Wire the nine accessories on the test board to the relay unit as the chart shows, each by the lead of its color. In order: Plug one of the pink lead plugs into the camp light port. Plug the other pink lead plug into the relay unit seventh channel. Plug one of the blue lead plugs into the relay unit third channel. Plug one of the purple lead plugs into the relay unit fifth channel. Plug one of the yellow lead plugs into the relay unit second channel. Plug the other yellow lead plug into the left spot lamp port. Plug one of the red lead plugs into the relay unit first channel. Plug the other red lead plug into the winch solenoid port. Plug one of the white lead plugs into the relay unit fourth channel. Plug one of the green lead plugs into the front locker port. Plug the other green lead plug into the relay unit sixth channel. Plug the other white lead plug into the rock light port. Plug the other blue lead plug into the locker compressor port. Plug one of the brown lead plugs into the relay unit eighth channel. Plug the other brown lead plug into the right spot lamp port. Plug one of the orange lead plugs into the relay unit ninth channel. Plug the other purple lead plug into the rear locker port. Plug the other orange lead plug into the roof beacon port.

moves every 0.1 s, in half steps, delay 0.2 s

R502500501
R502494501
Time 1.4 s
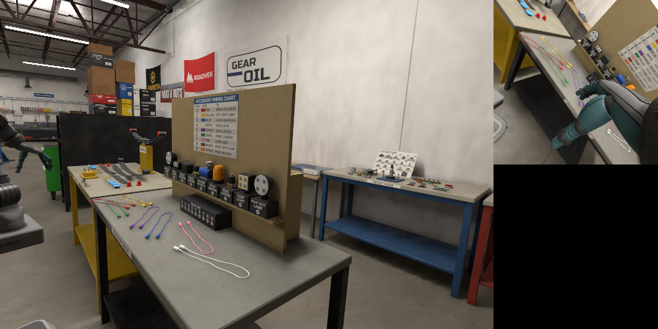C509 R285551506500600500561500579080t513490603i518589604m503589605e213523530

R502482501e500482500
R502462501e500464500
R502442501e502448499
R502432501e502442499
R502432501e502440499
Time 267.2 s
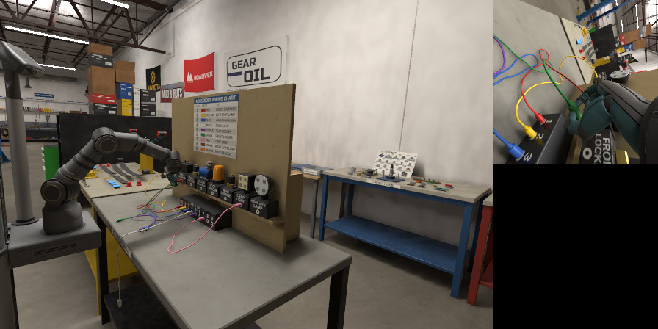C509 R403584592523592531436490576004t515527590i515548592m506537552e360519505

hold
R521502501497496503500
R540506502493490506500
R560510509490486509500
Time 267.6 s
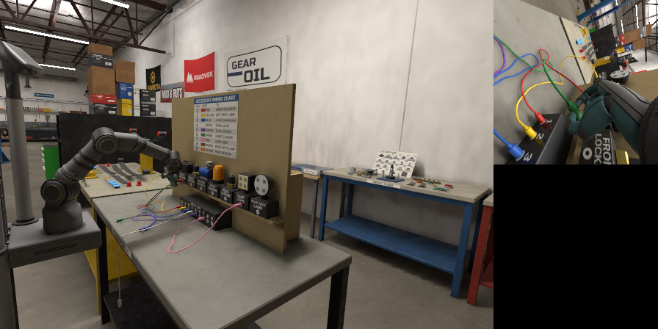C509 R403584592523592531436490576004t515526591i515549591m506537552e360519505

R568512515490488509500
R564512522493492506500t500506498i501494497
R552508523t501508497i502493496
R534504518498498501500t501509496i502491495
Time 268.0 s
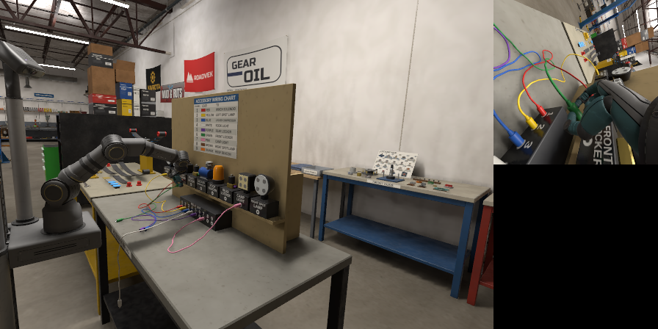C509 R411585593517594529432490573004t515526591i515549591m506537552e366526509

Rt501510496
R507500504t500506498i500494497
Rt500505498i500495497
hold
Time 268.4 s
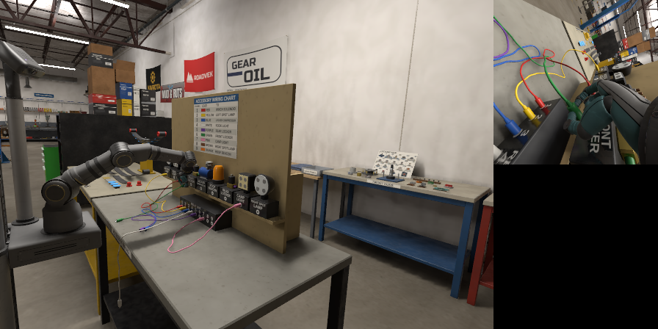C509 R416586596516595528431491572004t515527590i516548591m506537552e370534515

hold
hold
hold
hold
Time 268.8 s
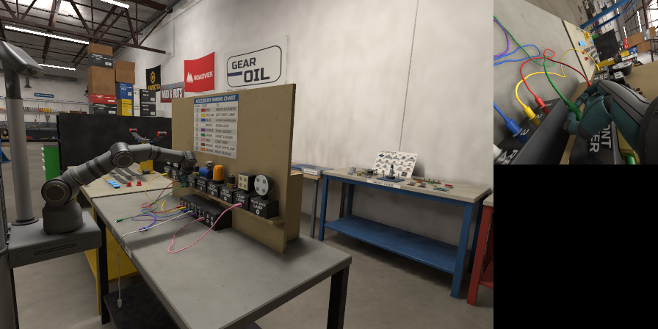C509 R416586596516595528431491572004t515526591i515549591m506537552e370535516

hold
hold
hold
hold
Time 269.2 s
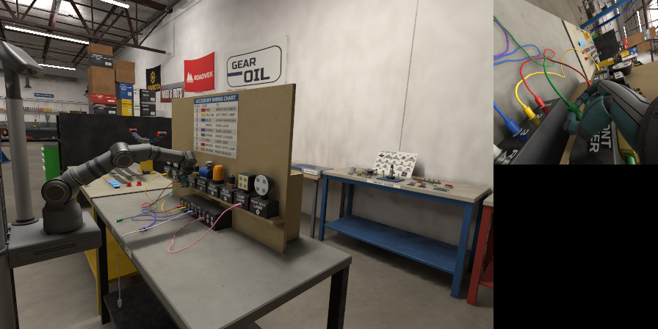C509 R416586596516595528431491572004t515526591i515549591m506537552e370535516

hold
R505502505
R511504510
R516504514
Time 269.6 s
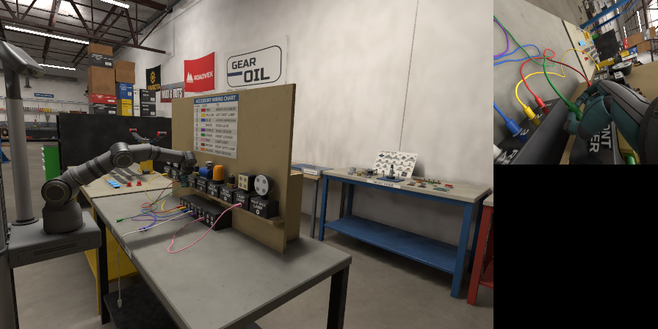C509 R417586596516595528431491572004t515526591i515549591m506537552e370535516

R519502516
R518498514
R517498510
R515496508
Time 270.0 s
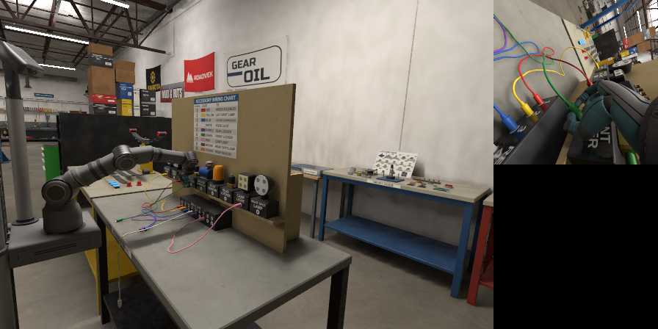C509 R419586598516595528431491572004t515526591i515548591m506537552e371538518

R514498507
R512496507t500507497i501494497
R515498508t500508497i501493497
R517498508t499509496i501492496
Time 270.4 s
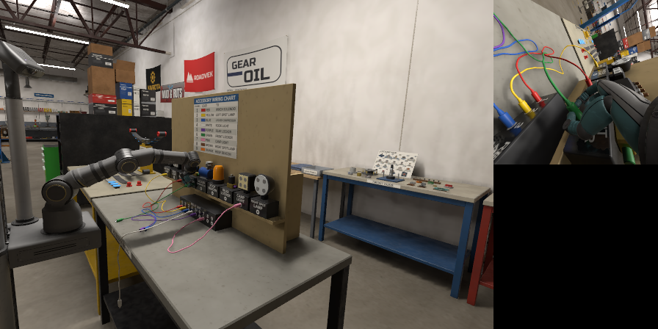C509 R420586599516595528431491572004t516526591i515548591m506537552e372541521

R514500507t500509496i502491495
R512498507t499510495i502490494
Ri502489494
Rt498511495
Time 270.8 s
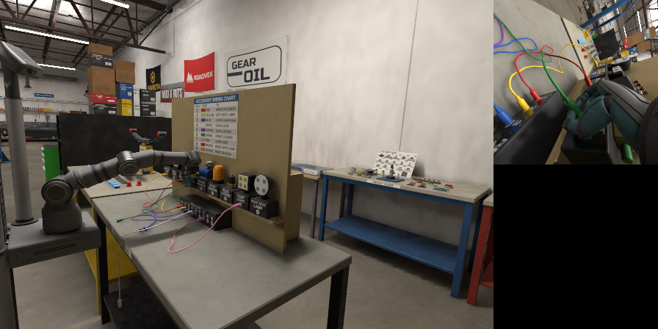C509 R421586600516595528431491572003t517527590i516549591m506537552e373544523

hold
hold
hold
hold
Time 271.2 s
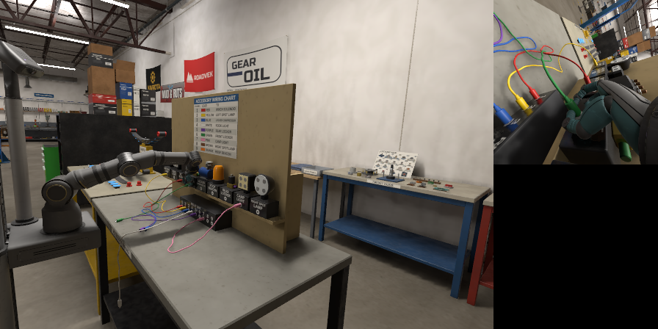C509 R422586601516595528431491572003t518527590i519548591m506537552e373546524

R502502499t498513494i499488493
R497502497t498512494i498488493
Rt500504498i500496498
Rt501499500i503500500
Rt501498500i501501500
Rt500498500i501502500
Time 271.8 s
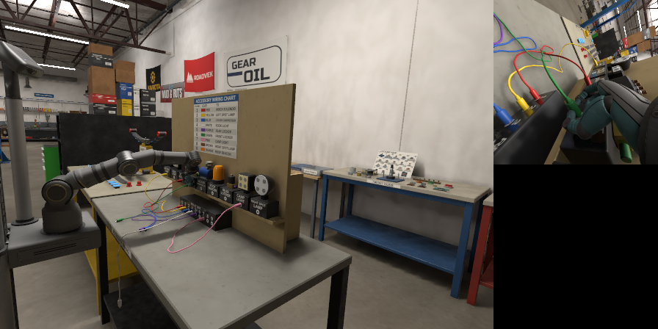C509 R422586600517595528431491572003t517527590i518549591m506537552e373544523

Rt500497501i501502500
Rt499495501i500506500m500499503
Rt498497500i498506500m500499505
Rt497499499i496504500
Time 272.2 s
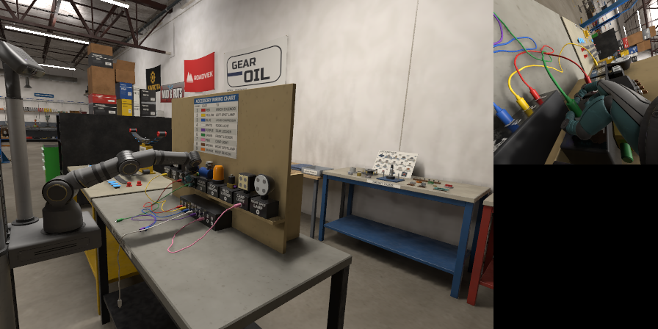C509 R422586600516595528431491572007t518524590i519551591m506537552e373544523

Rt497501500m500500505
R500498500502502499500i497500500m500500505
R495496495507508494500
R489494490510516491500m500500503
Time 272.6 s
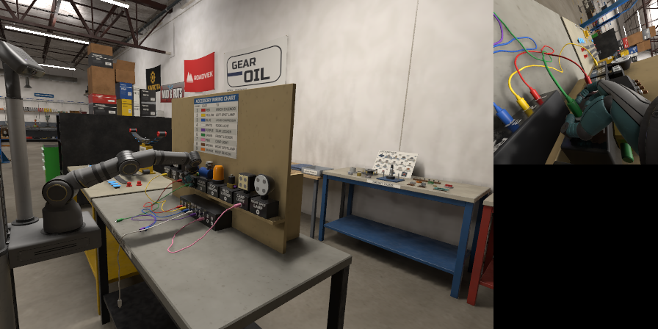C509 R422586600516595528431491572012t515522590i516556591m506536558e373544523

R487494489510516489500
R489496490
hold
Rt500503500i500498500
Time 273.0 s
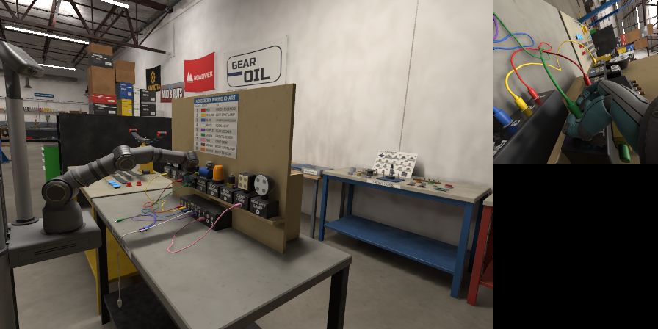C509 R421585600521593530435490575011t514522591i515556591m506536562e371537517

Rt500505500i500495500
hold
Ri500495500
Rt500497499i500495500
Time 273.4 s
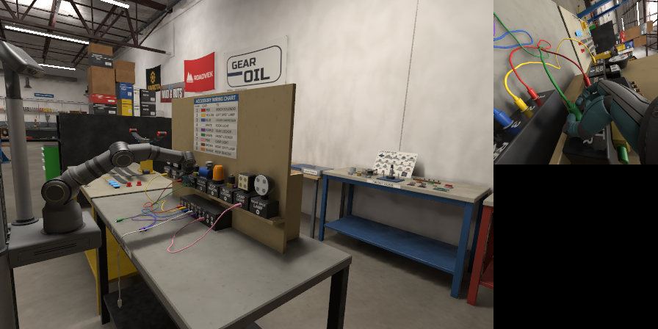C509 R420585599524592531436491577008t514524591i515555591m506536562e370534515

Ri500497500
Rt501504497i501495497m500500499
Rt501513495i502490493m500500497
Rt502518492i503485490
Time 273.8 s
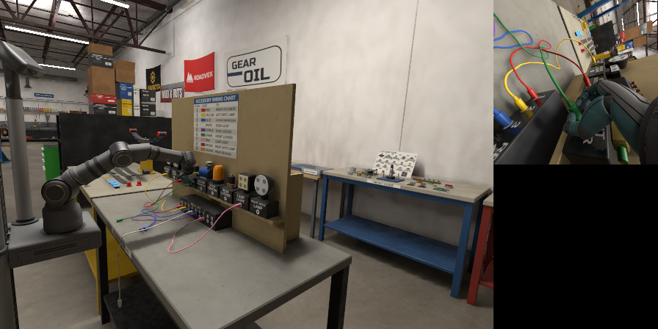C509 R420585599524592531436491577006t514524590i515550592m506536562e370534515

R504498501m500500497
R507500504t502517491i503484490m500500497
R510500506
R510500508i503483489m500500497
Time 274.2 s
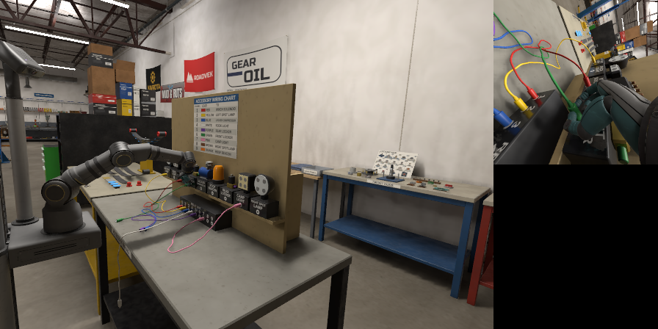C509 R420585599524592531436491577003t515527590i516549591m506536559e370534515

R513500509
R515498510
R517500510m500500498
R517498510
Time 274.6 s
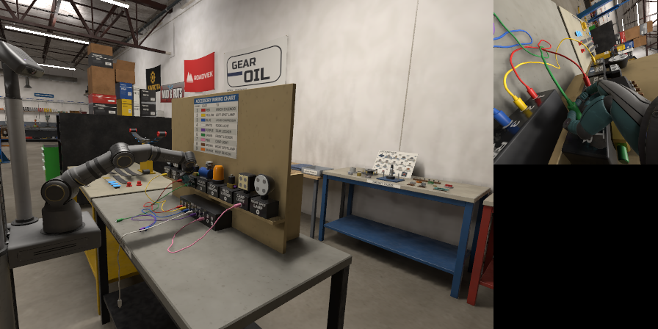C509 R420585600523592531436491576003t517527590i516549591m506536556e370535516

R517500510
Rm500501499
R514500507
hold
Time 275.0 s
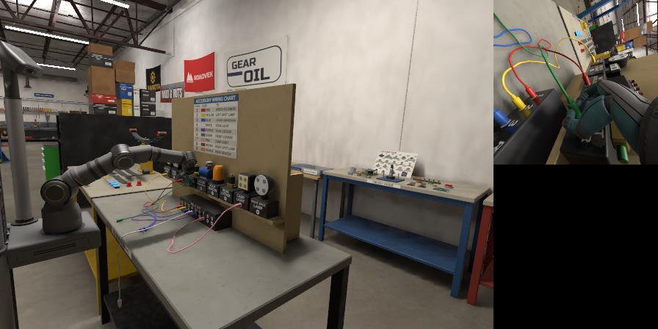C509 R421585601523592531436491576002t519528589i515549591m506536554e371537518

hold
R515498502t499517491m500501499
R519498501
R521498503
R521498503
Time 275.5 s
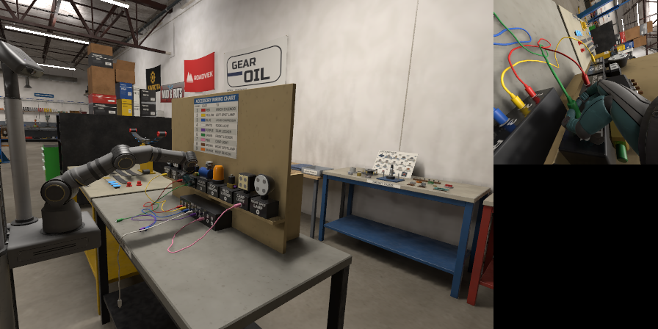C509 R422585601523592531436491576003t519528589i515549591m506538553e371537518

R521498503
hold
hold
hold
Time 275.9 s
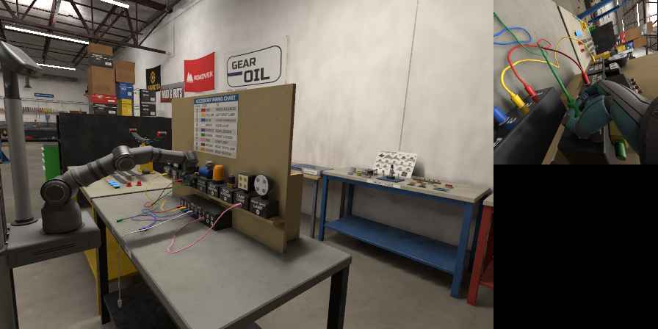C509 R422585601523592531435491576002t520529589i515550592m506538553e372539519

hold
R514500498
R509500495t498512494i503486492
Rt499504498i501495497
Rt500499500i501500500
Rt500498500i500501500
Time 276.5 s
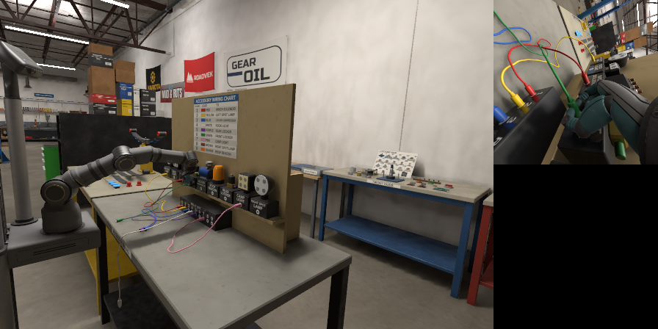C509 R422585601523592531436491576002t520529589i515550592m506538553e371538519

Rt500497500i500501500
Rt500497501i499501500
Rt499494502i499505499m500500501
Rt497495501i499507499m500497504
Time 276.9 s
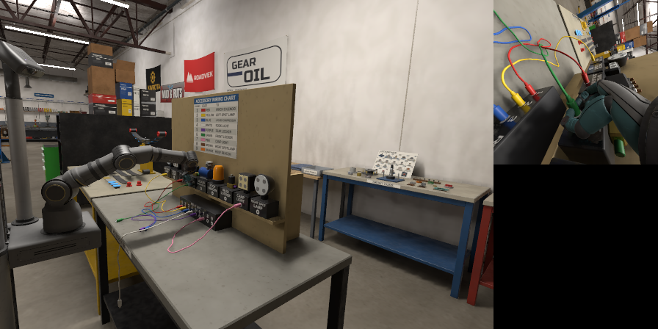C509 R423585601524592531436491576005t520527589i515553592m505538553e371538518

Rt495496501m500499505
Ri500502500m500499509
Rt497499500m500500508
Rt498499500m500501508
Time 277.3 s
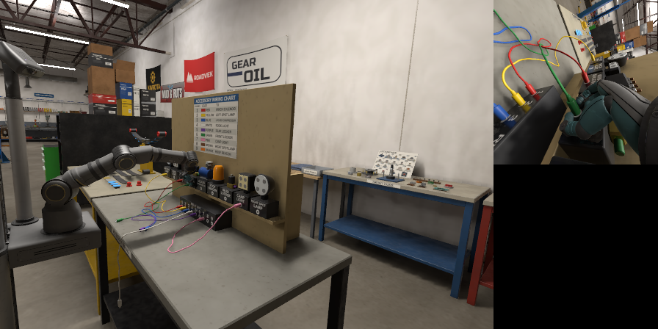C509 R423585600524592531436491576013t517522590i514559591m505536556e371538518

Rm500501506
Rm500502505
Rm500502504
hold
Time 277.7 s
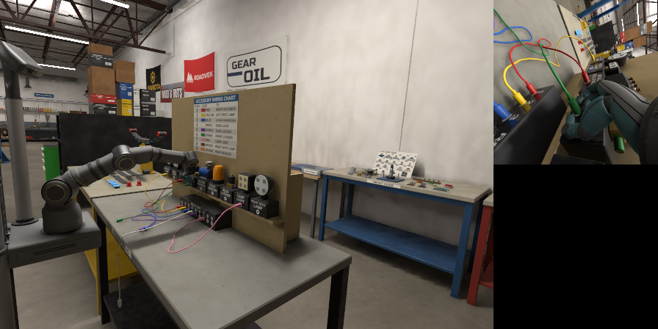C509 R423585600524592531436491576014t515521590i514559591m505536564e371538518

hold
R490478492m500501502
R476460480m500501501
R449450456
R420452434501502502500m500500499
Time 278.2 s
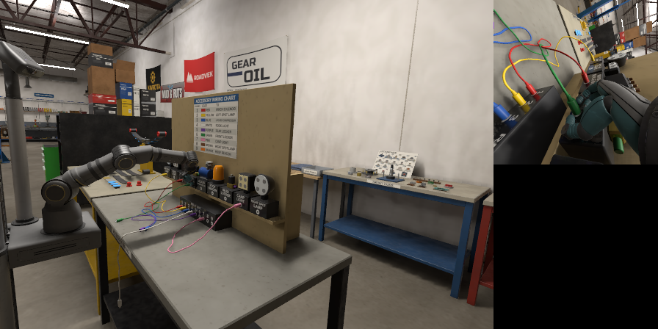C509 R423584600524592531436490576014t514521591i514559591m505537567e371537517

R400460421501510502500m500500498
R392466421498522501500
R403478441498542501500m500500498
R425486466496558499500m500500498
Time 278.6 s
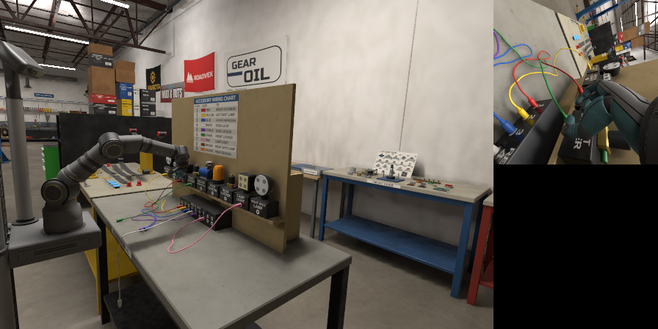C509 R412577591524592532438490578015t514520591i514559591m505537565e364524508

R445494488496572499500m500500498
R456494499496578499500
R460496505496582499500
R460496505496580499500
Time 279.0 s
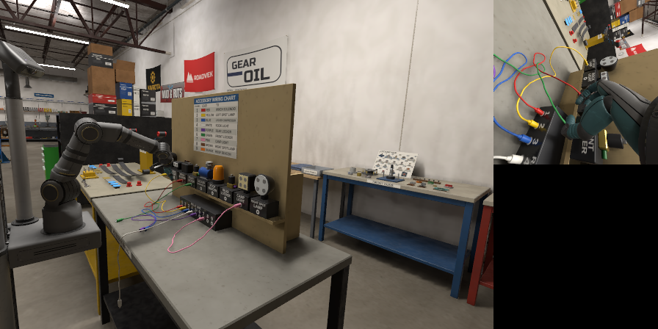C509 R401574585533592522462491592015t514520591i514559591m505537563e346510501

R460498506498576499500
R463500508499568498500
R463500510499562498500
R461504510500558500500
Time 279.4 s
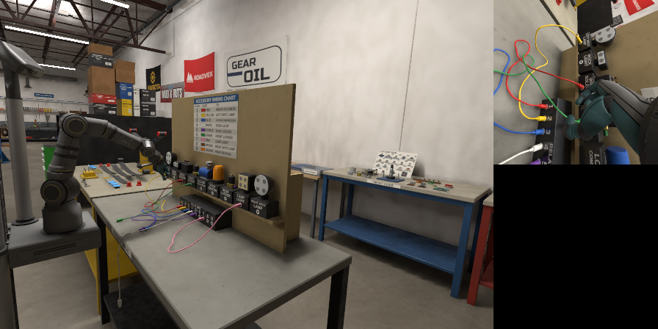C509 R395574585538592504502494600015t514520591i514559591m505537563e330505504

R460506513500556500500
R457510509500558500500
R448514508499566498500
R442516499499574498500
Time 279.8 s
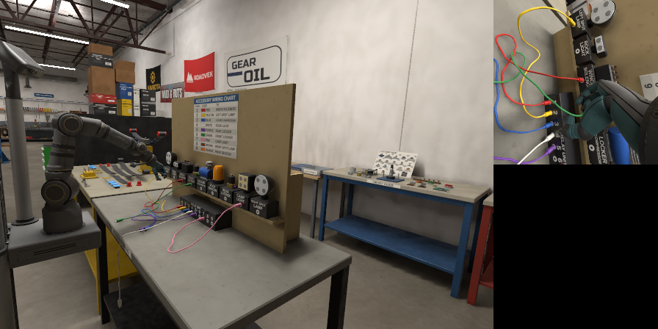C509 R389575586538592492531496595015t514520591i514559591m505537563e324504504

R432518487499580496500
R429518474501582496500
R421520459499584498500
R420524447499584498500
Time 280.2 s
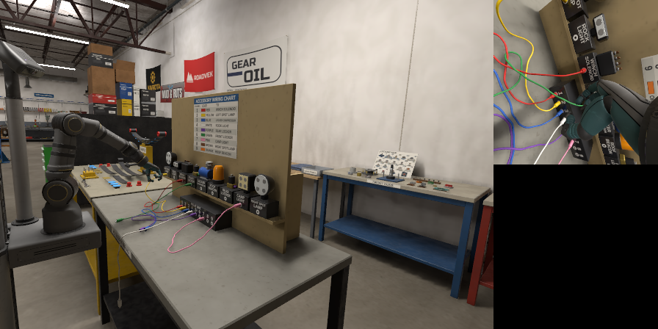C509 R378579584531592476567497574015t514520591i514559591m505537563e323504507

R417530439498584501500
R421536436499584502500
R423542438497584503500
R428546439497584505500
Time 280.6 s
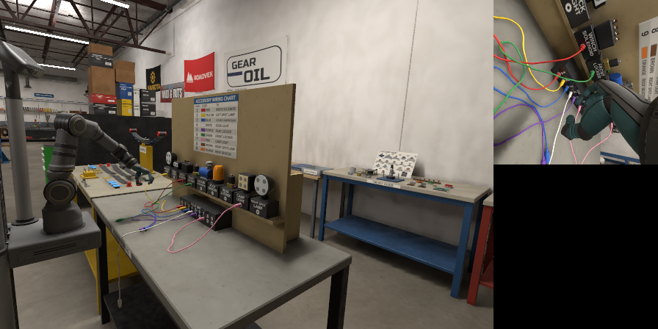C509 R367582577521592466589496545015t514520591i514559591m505537563e324504508

R431552442497582505500
R433556443497582505500
R433560443497584505500e545522544
R437566444497582505500
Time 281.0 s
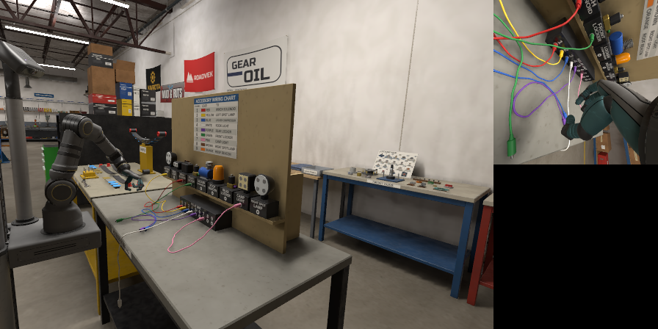C509 R356589568504592461600498505015t514520591i514559591m505537563e328506513

R441582450499576504500
R451596457499564502500
R467598469499546502500
R481586482
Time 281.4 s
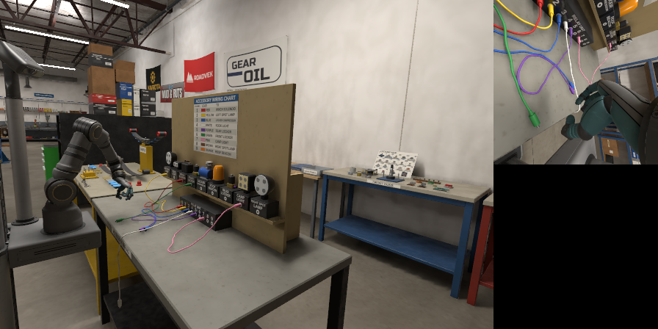C509 R346599560487592462594499465015t514520591i514559591m505537563e334509520

R491558490
R497532495
hold
hold
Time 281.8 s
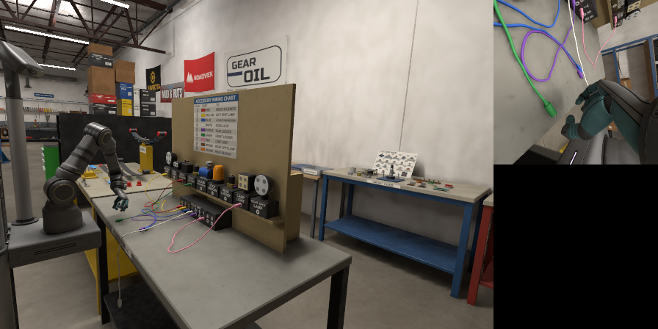C509 R343611557480591464587500451015t514520591i514559591m505537563e339515527

hold
R502500499
R502506501
R503526503500496500500
R505544505500492500500
